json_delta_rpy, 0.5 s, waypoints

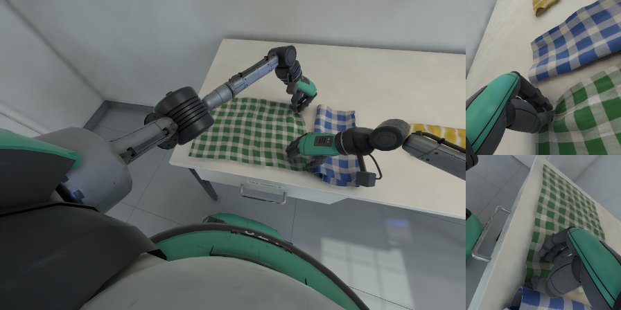R 386 -106 795, 0 0 -100, 13 99 0, 35, tips 14 22 124, 21 72 125, 4 72 125, -13 73 122, -28 74 109. L 616 -74 796, 1 -2 -100, -31 95 -2, 0, tips 16 -37 125, 22 -51 126, 4 -49 125, -13 -47 122, -28 -49 109. Base. Head 17 54. Camera 128 21 1257, 43 17 -89, 29 -96 -4

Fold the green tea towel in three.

{"right": {"position": {"x": -0.3, "y": -1.1, "z": -2.9}, "rotation": {"roll": -0.1, "pitch": 0.1, "yaw": 0.0}, "grip": 0.26, "thumb": {"thumb_x": 0.9, "thumb_y": 4.0, "thumb_z": 0.0}, "index": {"index_x": 0.0, "index_y": -5.6, "index_z": 0.0}, "middle": {"middle_x": 0.0, "middle_y": -7.4, "middle_z": -0.1}, "ring": {"ring_x": 0.0, "ring_y": -9.3, "ring_z": 0.0}, "little": {"little_x": -0.1, "little_y": -7.6, "little_z": 0.0}}, "left": {"position": {"x": 0.2, "y": -0.2, "z": -0.8}, "thumb": {"thumb_x": 4.4, "thumb_y": -37.7, "thumb_z": -19.4}, "index": {"index_x": -2.4, "index_y": 19.8, "index_z": -9.6}, "middle": {"middle_x": 0.7, "middle_y": 9.1, "middle_z": -5.0}, "ring": {"ring_x": 0.0, "ring_y": -0.7, "ring_z": -0.1}, "little": {"little_x": 0.0, "little_y": -0.7, "little_z": 0.0}}, "base": {"forward": 0.0, "left": 0.1, "turn_left": 0.0}}
